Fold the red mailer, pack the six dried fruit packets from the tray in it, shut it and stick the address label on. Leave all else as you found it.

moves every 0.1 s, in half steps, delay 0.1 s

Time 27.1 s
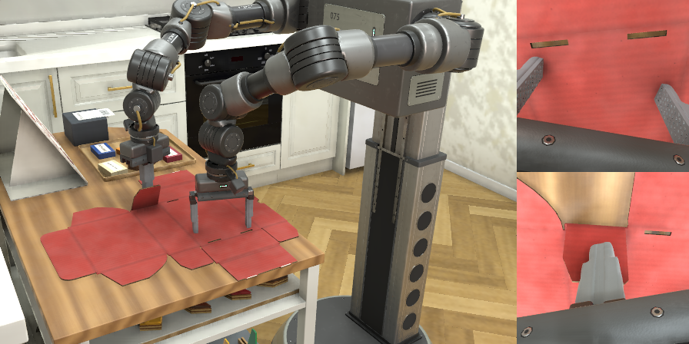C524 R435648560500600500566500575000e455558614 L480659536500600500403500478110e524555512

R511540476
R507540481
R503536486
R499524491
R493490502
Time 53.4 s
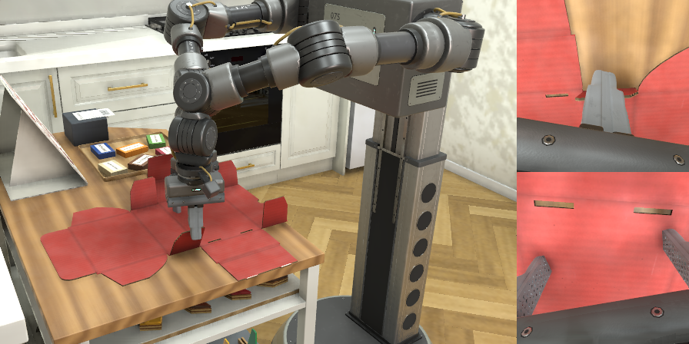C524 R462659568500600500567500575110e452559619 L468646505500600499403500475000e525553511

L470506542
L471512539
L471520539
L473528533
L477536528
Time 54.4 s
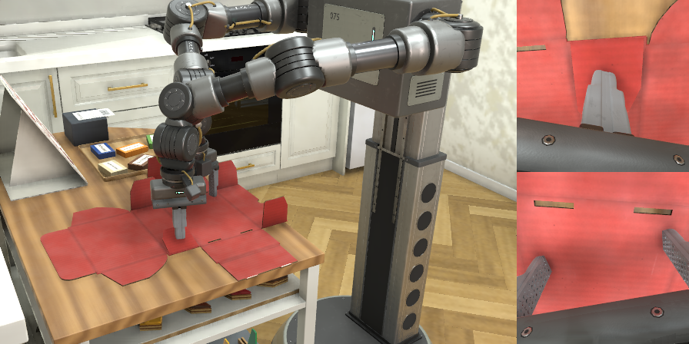C524 R462659568500600500567500575110e452559619 L458656521500600500403500475000e516564529

L509452480
L521428459
L532424446
L554436436
L575456437
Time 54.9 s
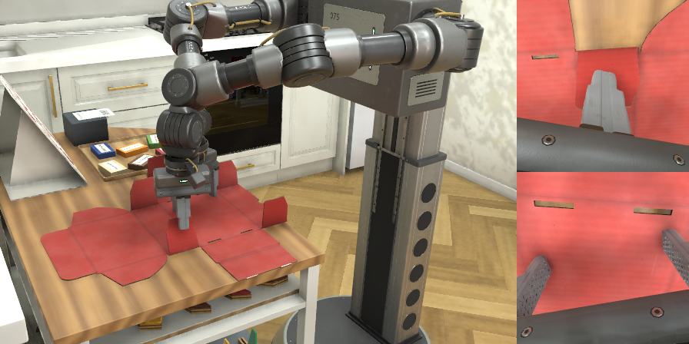C524 R462659568500600500567500575110e452559619 L462645515499600499403499475000e520555519

L590486443
L598510450
L603528456e584498411
L603532460e582500423
L598530463
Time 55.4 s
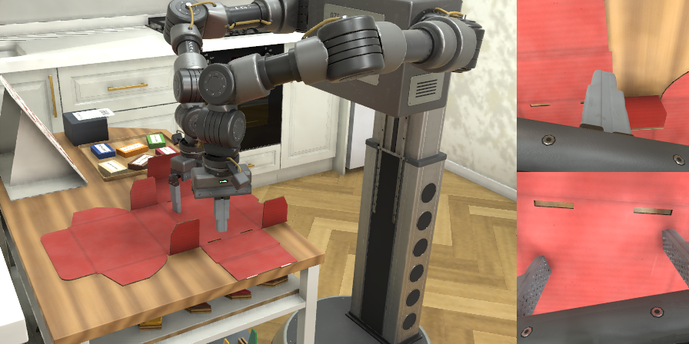C524 R462659568500600500567500575110e452559619 L484641502499600499403499475000e539547494

L587526465
L570524470
L553520476
L528512487
L508506494
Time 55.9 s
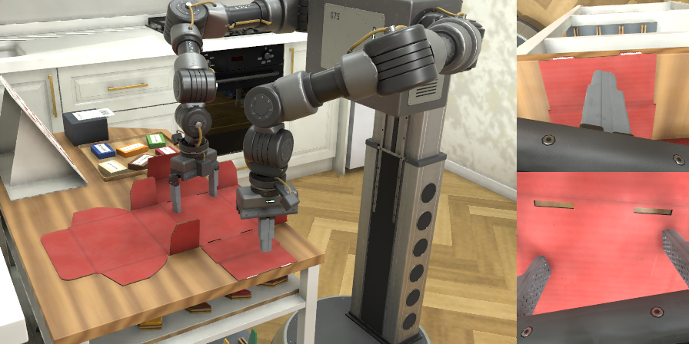C524 R462659568500600500567500575110e452559619 L505647495499600500403499475000e556549481

hold
hold
L502526488
L508548477
L507560479
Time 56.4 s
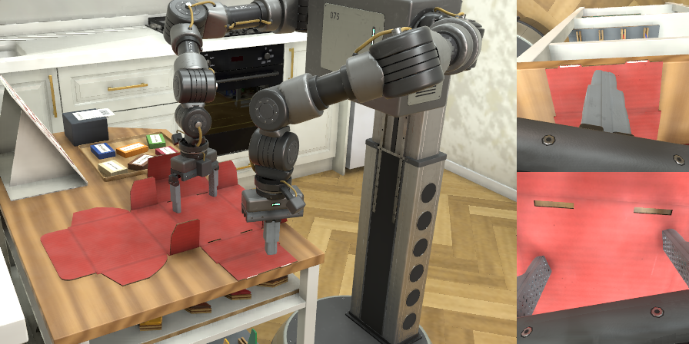C524 R462659568500600500567500575110e452559619 L506648494499600500403499475000e558550480

L500554489
L496540501
L494526506
L491514507
L491506507
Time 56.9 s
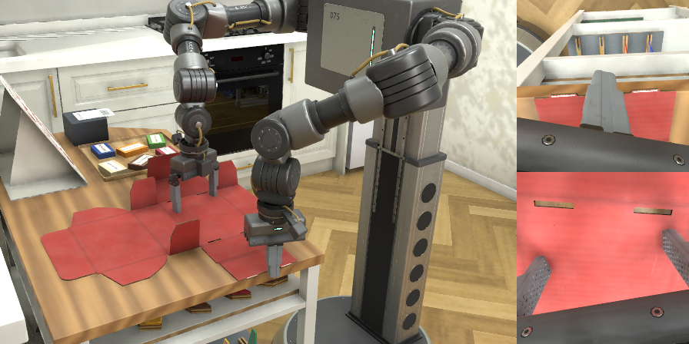C524 R462659568500600500567500575110e452559619 L507659492500600500403500475000e557557480

L492500506
L492498504
L492492504
L492484506
L490474509e500478500
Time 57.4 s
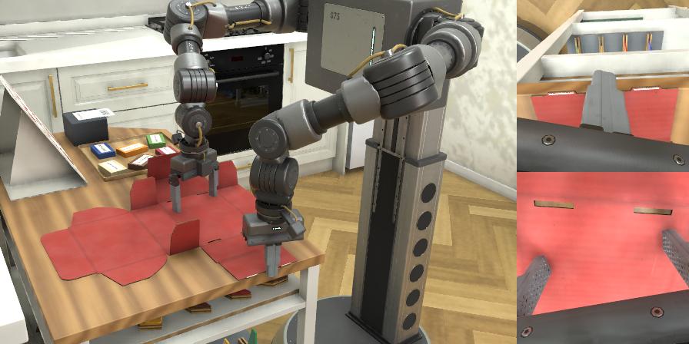C524 R462659568500600500567500575110e452559619 L507659493500600499403500475000e556557480

L488466511e497470503
L485462518
L481460523
L477462528
L475466534
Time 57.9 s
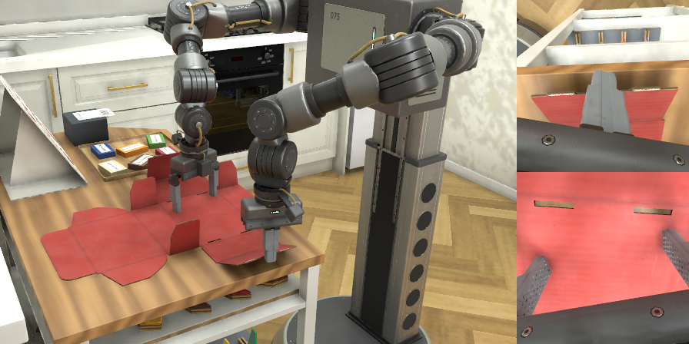C524 R462659568500600500567500575110e452559619 L506651494500600499403500475000e556551481

L468474542
L463486551
L458500557
L457512561
L464514553
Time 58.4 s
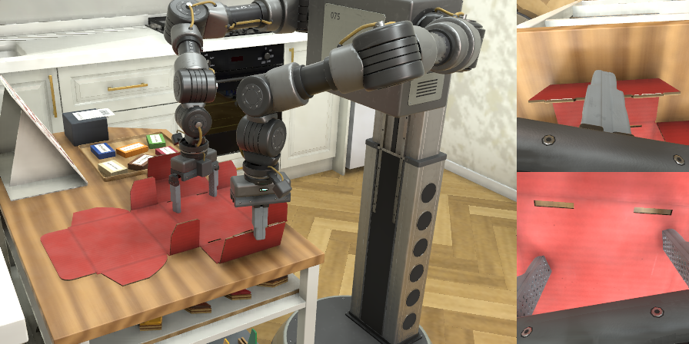C524 R462659568500600500567500575110e452559619 L499644504500600499403500475000e550548485

L469516544
L474522537
L475528534
L480534527e476518519
L484538522e479520518
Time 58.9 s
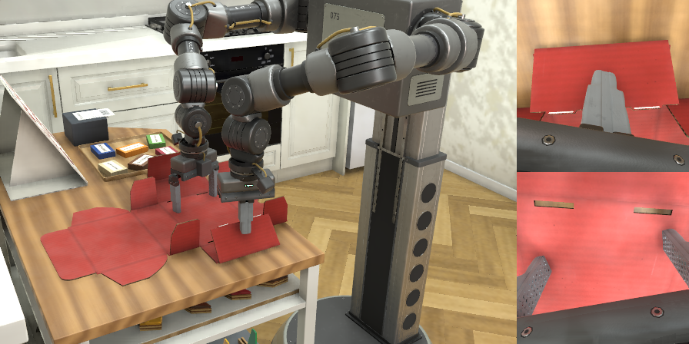C524 R462659568500600500567500575110e452559619 L493648515500600499403499475000e541552492

L488542515
L492536506
L501498490
L514454471
L528440446
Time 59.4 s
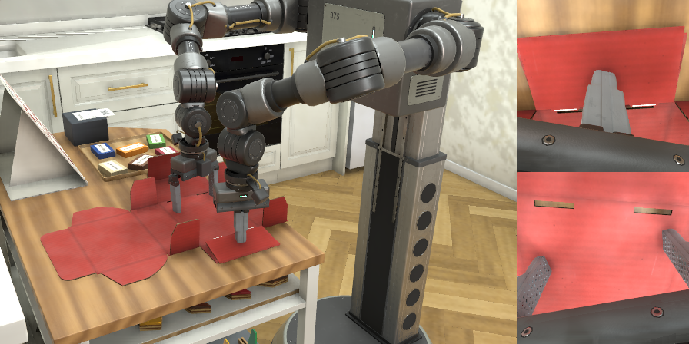C524 R462659568500600500567500575110e452559619 L491655518500600500403500475000e538556494

L537454432
L541476425
L540494429e551486465
L525530454e529512478
L507556479e504530495
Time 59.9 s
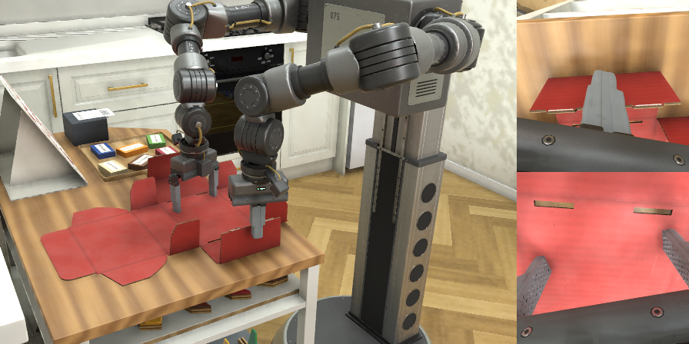C524 R462659568500600500567500575110e452559619 L500645503499600500403499475000e551548484

L498550495
hold
hold
L498502499
hold
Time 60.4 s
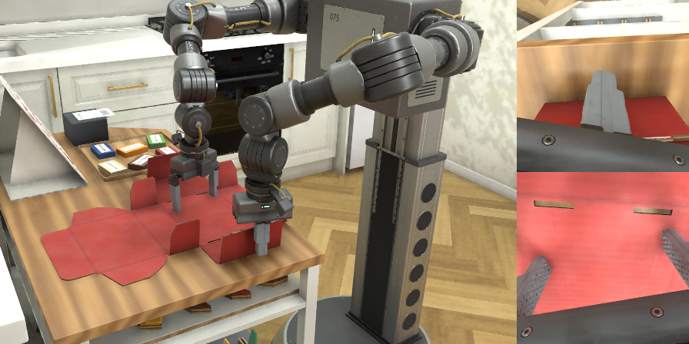C524 R462659568500600500567500575110e452559619 L502652501500600500403500475000e551552484

L493516502
L488540509
L483548519
L479534529
L477516528
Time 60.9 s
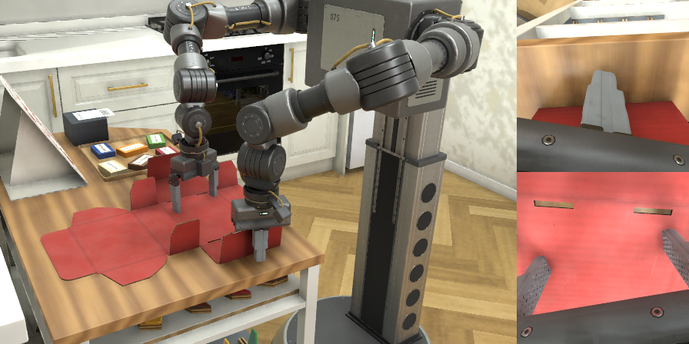C524 R462659568500600500567500575110e452559619 L500658503500600500403500475000e549557485

L481506523
L486502514
L490500509
L494494506
L491484507
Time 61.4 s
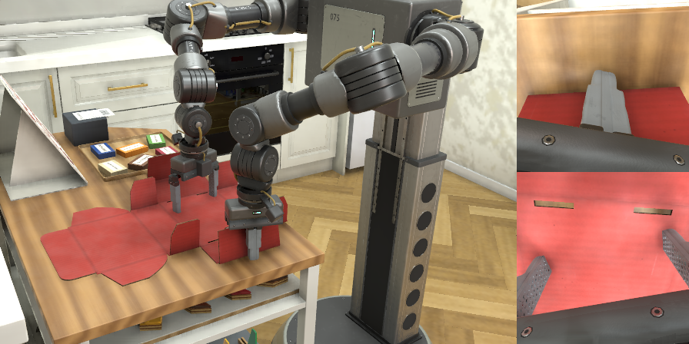C524 R462659568500600500567500575110e452559619 L497659507500600499403500475000e545558488

L490472511
L486462514
L484458520
L481458525
L479464529
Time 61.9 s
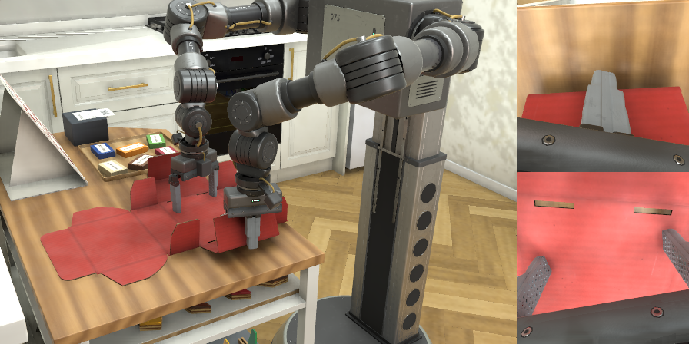C524 R462659568500600500567500575110e452559619 L497652509500600499403500474000e545554488

L479472529
L480482527
L484492522
L491498507
L501498490e512488491
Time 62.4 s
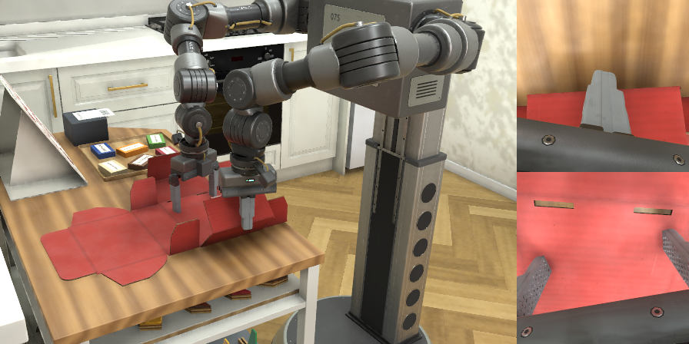C524 R462659568500600500567500575110e452559619 L494644513500600498403499475000e543549491

L514488471
L526468452
R501502503500500500481 L514464450502508501514
R499460502 L483476458500524500507
R497416501500498500462 L458488470501536498510
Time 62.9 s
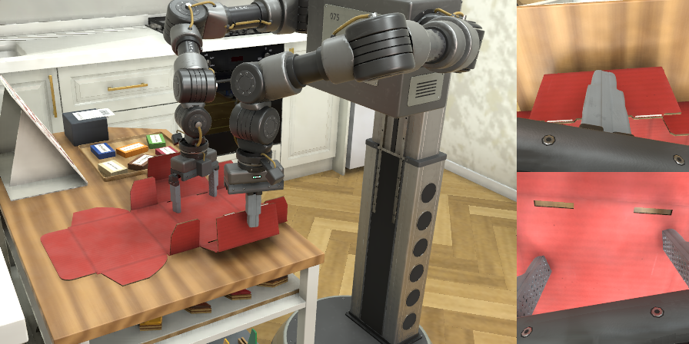C524 R462659568500600500567500575110e452559620 L497639507499600500403499477000e549544486

R493386502500494500500 L448490479498542499500
R490398503500484500479 L450488480500542500509
R485428499498472499500e503438510 L450490478500542500500
R478460496500462500496e501460509 L449492476500540500505
R471478498500458500500e502472505 L447494477499542502500
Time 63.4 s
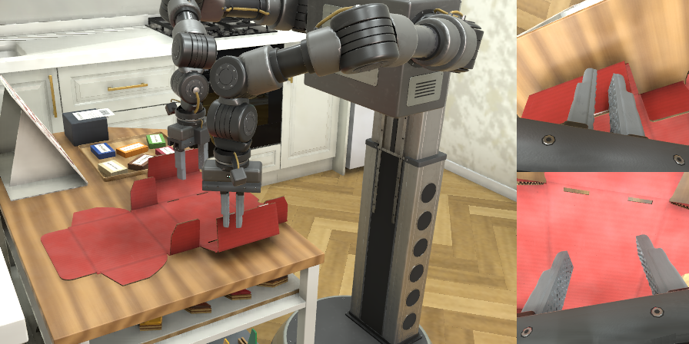C524 R460637568500600500559500581063e451544623 L486636500500600500400500510014e542542493

R470488500500458500497 L448496486497542501504
R470488500498460499500 L453496496497542501500
R475492500498460499497 L459496509497540501504
R475492500499460502500 L462498518497540501500
R473492497499460502497 L462502529497542503503e472512532
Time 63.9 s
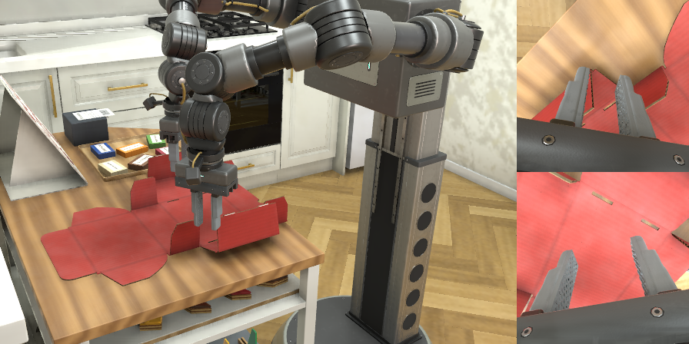C524 R453633567501600499527501596053e451539624 L474635498500600499410500544027e532542503

R473492497500460500500 L466504535497540503500e477508528
R473494499498460499497 L466506541497540503504e477508530
R475494500498458499500 L466504543497542503500e475510534
R472492501499460502496 L468504544497540501504
R473492499500460500500 L468504544497540501500
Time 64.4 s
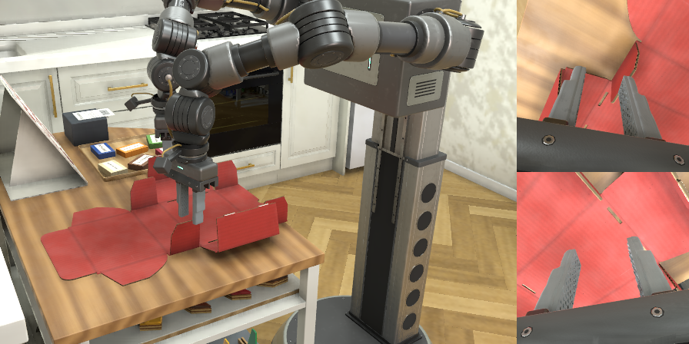C524 R446632567501600498492502600047e452536624 L465636506497600497431500572034e526544511

R473494499500460500500 L475504534499532502500
R475494500498460499500 L488502517499516502500
R475492500497460501494
R473492497497460501500e501500498
R480494497500468500500e501504498
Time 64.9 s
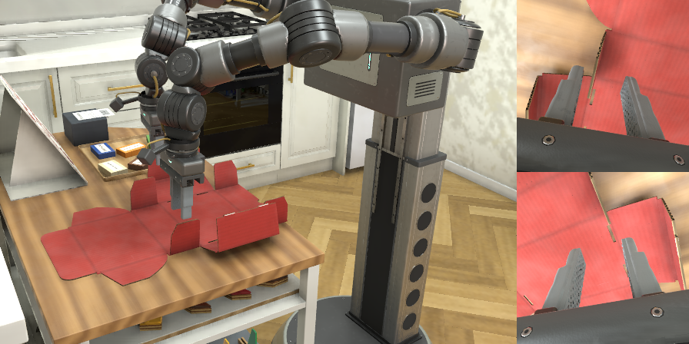C524 R440630567501600498459502591037e453534624 L460636513496600497448500585038e522545516

R489498500500482500500 L500500500500500500500
hold
hold
hold
hold
